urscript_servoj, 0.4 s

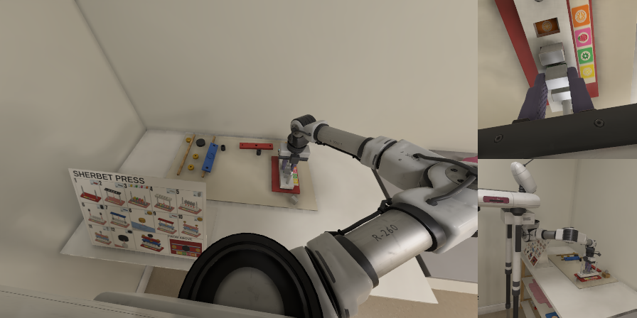R joints 67 103 -107 106 -81 70 34, 707 -148 887, 0 0 -100, 1 -100 0, 26. Torso joints 675. Base. Head 7 50. Camera 247 9 1462, 64 8 -77, 12 -99 0
servoj([1.1772, 1.8060, -1.8745, 1.8426, -1.4139, 1.2161, 0.5882])
rq_move(194)
set_torso([0.675])
set_base([0.000, 0.000, 0.0000])
set_head([0.1216, 0.8713])

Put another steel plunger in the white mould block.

servoj([1.1776, 1.7946, -1.8882, 1.8461, -1.4336, 1.1985, 0.5947])
rq_move(255)
